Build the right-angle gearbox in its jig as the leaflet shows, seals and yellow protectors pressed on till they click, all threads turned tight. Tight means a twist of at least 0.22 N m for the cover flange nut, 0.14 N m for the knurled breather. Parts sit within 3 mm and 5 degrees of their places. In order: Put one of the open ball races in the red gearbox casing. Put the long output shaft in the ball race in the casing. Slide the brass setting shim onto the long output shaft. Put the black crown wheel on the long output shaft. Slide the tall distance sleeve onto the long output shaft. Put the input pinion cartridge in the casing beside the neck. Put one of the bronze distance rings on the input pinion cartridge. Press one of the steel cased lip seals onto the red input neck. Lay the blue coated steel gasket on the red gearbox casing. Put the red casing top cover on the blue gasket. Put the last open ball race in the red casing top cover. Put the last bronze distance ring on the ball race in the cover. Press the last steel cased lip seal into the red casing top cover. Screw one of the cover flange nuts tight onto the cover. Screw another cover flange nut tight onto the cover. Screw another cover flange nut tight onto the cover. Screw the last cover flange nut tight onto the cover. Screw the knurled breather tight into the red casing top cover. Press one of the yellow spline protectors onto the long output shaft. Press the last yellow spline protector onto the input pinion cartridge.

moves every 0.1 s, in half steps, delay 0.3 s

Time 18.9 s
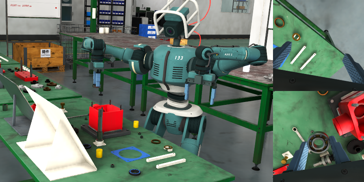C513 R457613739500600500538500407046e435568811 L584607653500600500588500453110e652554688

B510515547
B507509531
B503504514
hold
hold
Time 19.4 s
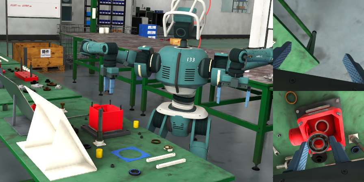C513 R474613710500600500555500416046e438568775 L616607650500600500596500471110e675554697

hold
hold
hold
hold
R496510499
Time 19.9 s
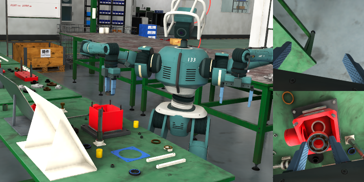C513 R474613709500600500555500417046e438568775 L616607650500600500596500472110e675554697

R493522497
R489538496
R486548495
R489544496
R493532497
R498516500
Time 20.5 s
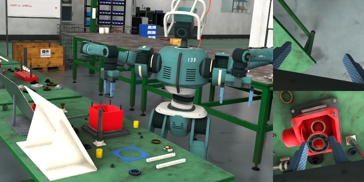C513 R473618709500600500555500417046e438569775 L616607650500600500596500472110e675554697

hold
hold
hold
hold
hold
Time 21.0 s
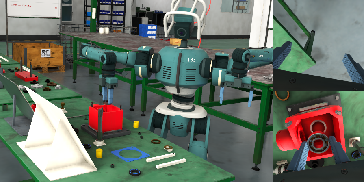C513 R471625708500600500555500417046e437572775 L616607650500600500596500472110e675554697

R498498499
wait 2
R500498500
hold
R500500500
R500510500
R498524499
R496544499
R494562499
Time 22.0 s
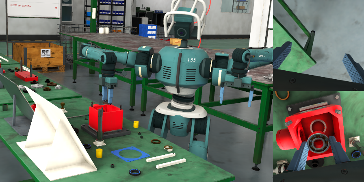C513 R471625708500600500555500417046e437572775 L616607650500600500596500472110e675554697

R496574501
R498574500e500508492
R500556500500500500500e500506492
R500536500e499506496
R500516500
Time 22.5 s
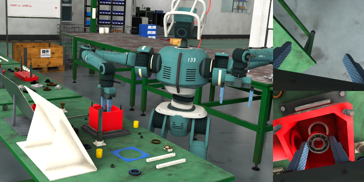C513 R470641708500600500555500417046e437575774 L616607650500600500596500472110e675554697

R500504500
hold
hold
R500516500
R500534500
R500538500
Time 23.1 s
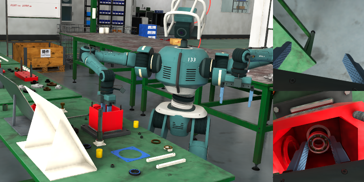C513 R470646708500600500555500417046e437576773 L616607650500600500596500472110e675554697

R500530500
R500518500
hold
hold
hold
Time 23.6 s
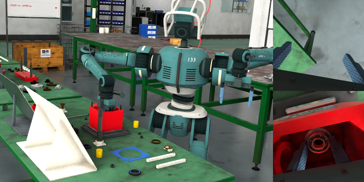C513 R470654708500600500555500417046e437578772 L616607650500600500596500472110e675554697

R500498502500500500510
R500500502500500500509
R500500500
hold
hold
hold
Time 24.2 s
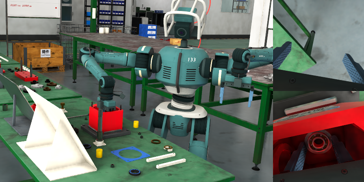C513 R470654708500600500555500417055e437578772 L616607650500600500596500472110e675554697

R500486500
R500470500
R500442500
R500418500
R500400498
R500396498e503472505
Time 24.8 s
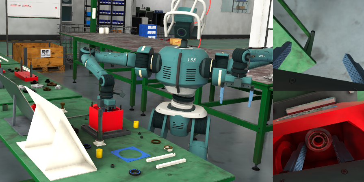C513 R470650708500600500555500417055e437577773 L616607650500600500596500472110e675554697

R499412496502498500500e504472499
R500432490502494500500e504474491
R496446466500486500500
R490448439500478500500
R486448413500472500500
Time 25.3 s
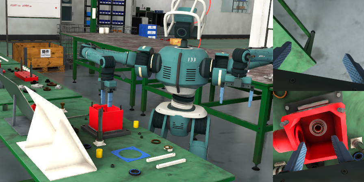C513 R470626707500600500556500417055e438571775 L616607650500600500596500472110e675554697

R482446395500466500500
R482452387499464502500
R481464385499464502500e541474404
R484480389499466502500e548480405
R489494400499470502500e548492415
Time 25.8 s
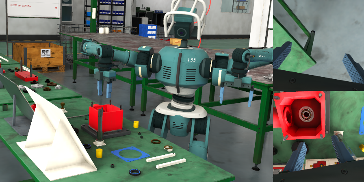C513 R468613690501600501572500430055e441564760 L616607650500600500596500472110e675554697

R493506428498480500500e536502436
R494510456498488500500
R495508481499494502500
R498504492
hold
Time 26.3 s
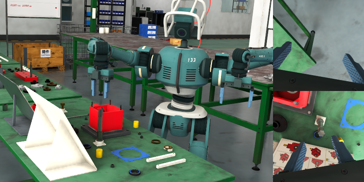C513 R465608663501600501589500454055e454561736 L616607650500600500596500472110e675554697

hold
hold
hold
R503514505500500500483
R506532509
R509558512
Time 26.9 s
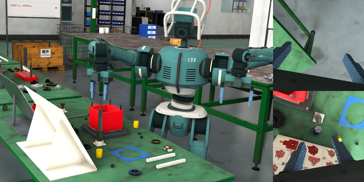C513 R465609661500600500589500455055e455561735 L616607650500600500596500472110e675554697

R509576514
R507586511
R503582505
R500566500
R500546500
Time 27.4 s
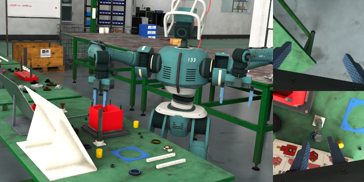C513 R467622664500600500589501455038e451567737 L616607650500600500596500472110e675554697

R500524500
hold
hold
hold
R500498500500500498463
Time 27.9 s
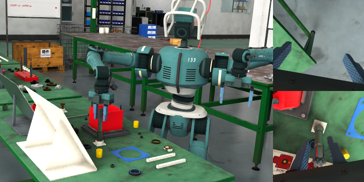C513 R467635664500600500589500455038e450572737 L616607650500600500596500472110e675554697

hold
R500500500
hold
hold
hold
R500494500
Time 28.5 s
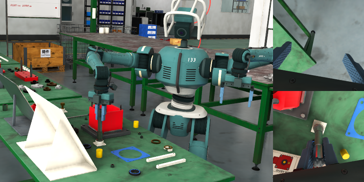C513 R467635664501600500589500455020e450572737 L616607650500600500596500472110e675554697

R500480500
R502450501e503472503
R505414505
R514392517
R525382535
R529384555
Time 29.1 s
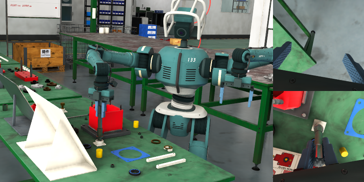C513 R467626665501600500589500455020e451567738 L616607650500600500596500472110e675554697

R527388570
R516402585e482466566
R496418599e475478580
R487446612e469500589
R488478618e467520596
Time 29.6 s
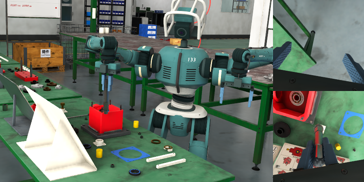C513 R473597680500600500589500455020e448557750 L616607650500600500596500472110e675554697

R495510604e471532587
R501528574
R503546540
R502564516
R501576506
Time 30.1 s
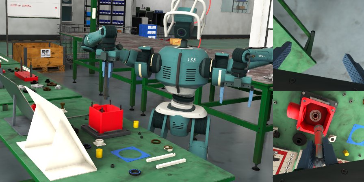C513 R470594706500600499589500455020e440561771 L616607650500600500596500472110e675554697

R500584502
R500574500
R500554500
R500528502
R500510502
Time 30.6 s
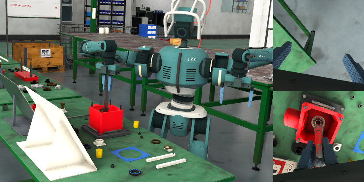C513 R470613708500600500589500455020e438569775 L616607650500600500596500472110e675554697

hold
hold
hold
R500512500
R500528500502500500500
R500540502e500504500
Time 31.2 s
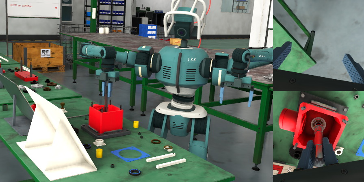C513 R470618708500600500589500455020e438571776 L616607650500600500596500472110e675554697

R500542500e500502500
R500534500
R500526502
R500514502
hold
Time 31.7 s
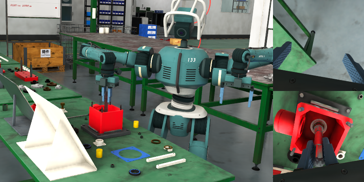C513 R470627708500600501589500455020e437572775 L616607650500600500596500472110e675554697

hold
hold
R500502500500500500515
hold
hold
hold
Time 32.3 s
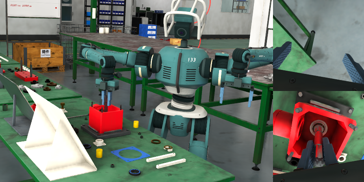C513 R470629708500600501589500455020e437573776 L616607650500600500596500472110e675554697

hold
hold
R500488500500500500522
R500472500
R500446500
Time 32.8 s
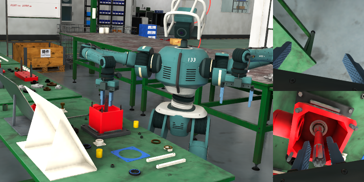C513 R470629708500600500589500455035e437573776 L616607650500600500596500472110e675554697

R500426498
R503428495
R510442491500498500500
R531462474500494500500
R553480453500488500500e516462437
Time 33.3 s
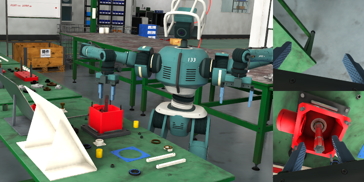C513 R470617708500600500589500455057e438570775 L616607650500600500596500472110e675554697

R573498436502484500500e525458412
R586512427500484500500e534466400
R593524423500482500500e541476394
R593532423500482500500e549486394
R593540425498482499500e554498397
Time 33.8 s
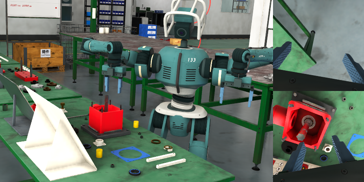C513 R483611698500600501593500464057e443561757 L616607650500600500596500472110e675554697

R594546429498482499500e558506404
R593548431498482499500e563512409
R591552432498482500500e572518411
R589556434498480500500e574526419
R590560436498480499500e579532424
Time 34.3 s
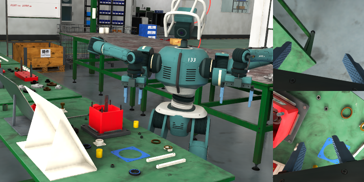C513 R508620679500600501598500479057e459560730 L616607650500600500596500472110e675554697

R588564436498482499500
R584566437498482500500
R578564445498482500500
R563560454498484499500
R540548470498490499500
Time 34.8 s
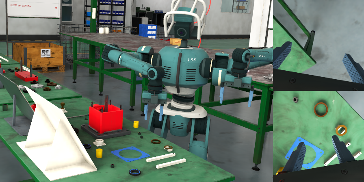C513 R532635662500600501600500496057e481569711 L616607650500600500596500472110e675554697

R521534483498494500500
R506516492
R501506498
hold
hold
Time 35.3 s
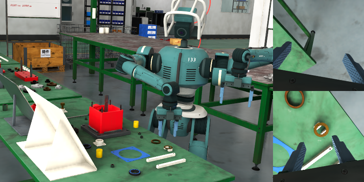C513 R544648654500600501600500506057e493577705 L616607650500600500596500472110e675554697

R500512502
R503526505
R509546510
R511558514
R509554510
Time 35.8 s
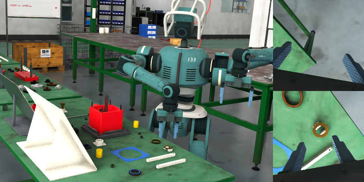C513 R545651654500600500600500506057e493578705 L616607650500600500596500472110e675554697

R503538503
R500520500
hold
hold
hold
